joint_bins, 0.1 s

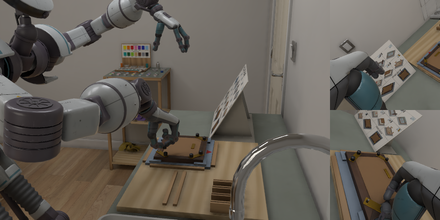R joints 111 43 -93 125 53 -59 49, 618 17 77, 2 2 -100, 74 67 2, 1, tips 24 41 133, 27 70 136, 9 56 79. L joints 83 95 -27 119 98 -76 14, 553 475 371, 0 0 -100, -97 25 0, 119, tips 21 14 152, 30 -130 154, 6 -130 154. Torso joints 417. Base. Camera 855 -1153 574, -19 94 -29, 98 19 -2

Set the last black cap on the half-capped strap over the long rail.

129 126 127 127 136 133 113 0 128 128 128 128 128 128 128 128 128 128 128 128 128 128 128 128 255 128 128 128 128 128 128 128 128 128 128 128 128 128
